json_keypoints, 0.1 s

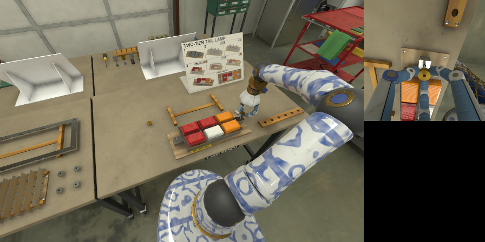R 430 -307 943, 0 0 -100, -96 27 -1, 22, tips 0 -19 146, 16 10 146, -17 10 146. Base. Camera 12 131 1548, 59 -16 -79, -26 -97 0
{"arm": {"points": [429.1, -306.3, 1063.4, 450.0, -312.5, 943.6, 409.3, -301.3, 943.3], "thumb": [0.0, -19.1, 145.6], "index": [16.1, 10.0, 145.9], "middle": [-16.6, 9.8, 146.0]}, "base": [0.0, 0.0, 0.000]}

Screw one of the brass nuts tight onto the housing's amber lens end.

{"arm": {"points": [429.1, -306.4, 1057.2, 443.1, -310.7, 937.3, 416.3, -303.3, 937.1], "thumb": [0.0, -11.8, 142.3], "index": [6.5, 4.5, 140.9], "middle": [-6.6, 4.4, 141.5]}}
